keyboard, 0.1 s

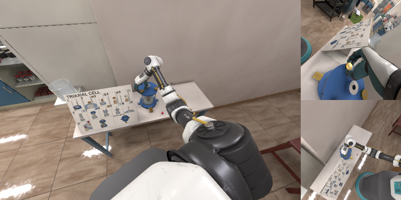R -64 521 524, 0 100 0, -96 0 -28, 22, tips 16 26 124, 24 63 125, 6 64 125, -10 41 57, -22 41 52. Base. Head -35 50. Camera 714, 0 77 64, 100 0 0

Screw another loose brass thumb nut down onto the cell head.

> f1 e12 x16 thumb 0 1 0
